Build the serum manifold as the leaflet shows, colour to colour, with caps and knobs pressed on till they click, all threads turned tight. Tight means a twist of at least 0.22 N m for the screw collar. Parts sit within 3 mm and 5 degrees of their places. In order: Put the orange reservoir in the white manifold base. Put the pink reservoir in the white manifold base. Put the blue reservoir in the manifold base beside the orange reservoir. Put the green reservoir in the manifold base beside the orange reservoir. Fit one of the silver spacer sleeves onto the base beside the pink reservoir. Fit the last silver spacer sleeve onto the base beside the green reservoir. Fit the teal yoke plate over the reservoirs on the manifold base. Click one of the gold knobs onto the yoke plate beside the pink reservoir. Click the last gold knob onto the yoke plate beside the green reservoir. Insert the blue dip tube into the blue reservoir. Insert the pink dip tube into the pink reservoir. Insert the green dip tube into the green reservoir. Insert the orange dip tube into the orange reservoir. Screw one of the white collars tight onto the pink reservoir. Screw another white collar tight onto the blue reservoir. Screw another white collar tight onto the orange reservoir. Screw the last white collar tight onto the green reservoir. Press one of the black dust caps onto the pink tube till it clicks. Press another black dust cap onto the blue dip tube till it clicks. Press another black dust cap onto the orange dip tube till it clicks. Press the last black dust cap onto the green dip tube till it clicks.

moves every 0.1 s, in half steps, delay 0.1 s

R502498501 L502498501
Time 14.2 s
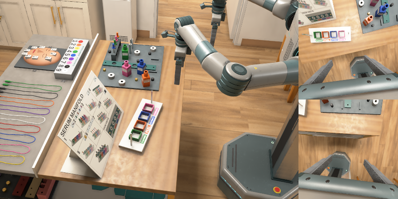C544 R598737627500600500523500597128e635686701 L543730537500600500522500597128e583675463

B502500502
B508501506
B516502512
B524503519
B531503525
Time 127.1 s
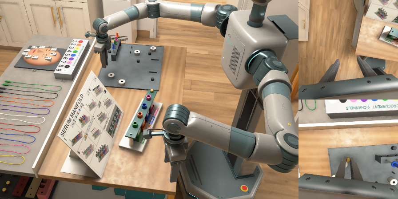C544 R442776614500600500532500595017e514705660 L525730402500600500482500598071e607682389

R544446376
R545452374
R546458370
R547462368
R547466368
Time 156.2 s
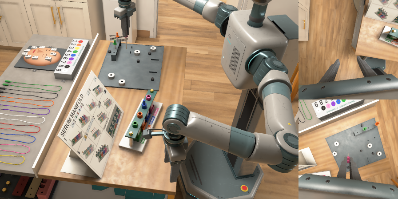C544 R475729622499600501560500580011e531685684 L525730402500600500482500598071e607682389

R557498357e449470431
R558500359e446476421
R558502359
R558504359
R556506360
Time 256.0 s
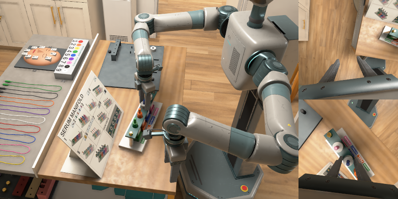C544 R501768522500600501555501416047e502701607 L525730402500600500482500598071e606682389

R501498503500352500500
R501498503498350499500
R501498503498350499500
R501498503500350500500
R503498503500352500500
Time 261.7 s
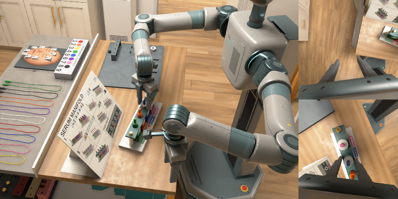C544 R501769522501600500571500430050e502702607 L524730402500600500482500598071e606682389

R503462503
R502432513499498502500
R498404533499492502500
R495400566500484500500e499436556 Le493500502
R493414601500474500500
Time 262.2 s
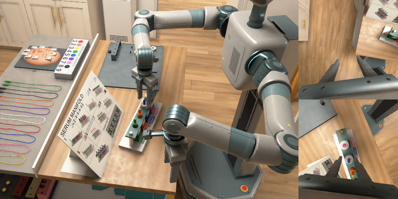C544 R501761523500600500572500431050e501697608 L524730402500600500482500598071e606682389

R490442627500466500500
R489466646500462500500
R489488652501460498504
R488502654501460498500
R491512653501460498500
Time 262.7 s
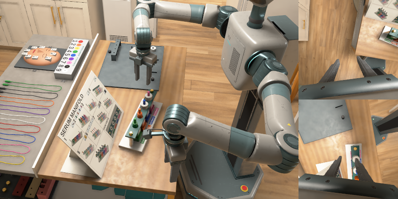C544 R499749547499600500585501448054e503690631 L524730402500600500482500598071e606682389

R491518653500460500500
R491524653502460501500
R489530652502460501500
R489532652502460501500e569516630
R489534652501460498500e576514623 Le491504501
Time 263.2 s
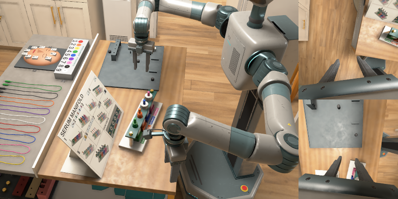C544 R496754579499600500597501476054e513694660 L525730402500600500482500598071e607682389

R489536650501460498500e581512619
R489538650500460500500
R487542649500460500500
R489542650502460501500
R490544648502460501500
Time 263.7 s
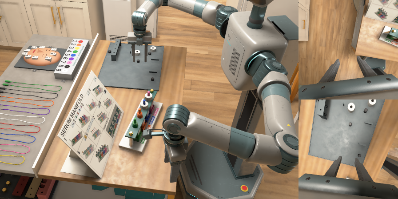C544 R494761609500600499600500503054e530697684 L525730402500600500482500598071e606683389

R489546646502462501500
R489546646500462500500e585504568
R489548646500462500500e583502561
R490548648500460500500e578498552
R490550646501460503500
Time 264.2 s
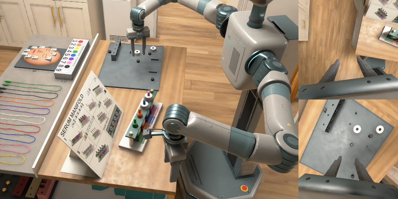C544 R491771638500600499596500529054e548699699 L524730402500600500482500598071e606683389

R490550642501462503500
R489548637501464503500
R490544621502468501500
R494534595502474501500
R497522562
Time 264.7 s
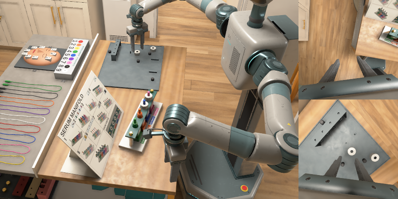C544 R489781664500600499585500552054e561699707 L525730402500600500482500598071e606683389

hold
R500502513500496500500
hold
hold
hold
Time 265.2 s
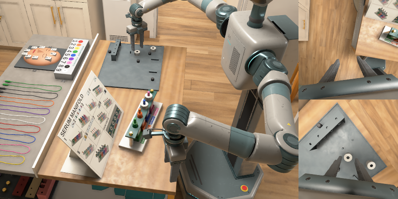C544 R489783670500600499582500557054e564700708 L524730402500600500482500598071e606683389

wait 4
R503498499
hold
R503498497
hold
hold
hold
R500514500
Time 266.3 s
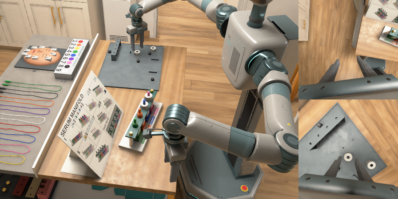C544 R489783670500600500582500557054e564700708 L524730402500600500482500598071e606683389

R497528501501498503500
R499542502
R499544502
R500540500
R502534501
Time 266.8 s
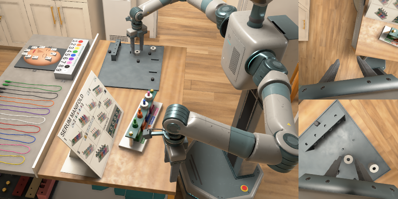C544 R488789670499600500582500557054e563701708 L524730402500600500482500598071e606683389

hold
R502510501500500500460
R502502501500500500460
R503498499500500500460
R502498501500500500490
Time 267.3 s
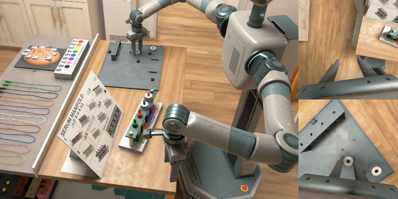C544 R488793670499600500582500557037e562702707 L524730402500600500482500598071e606683389

R502496501500500500490
R502496501500500500490
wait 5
R502484486
R504466470500498500500
R506448435500496500500
R508440404500492500500e464490482
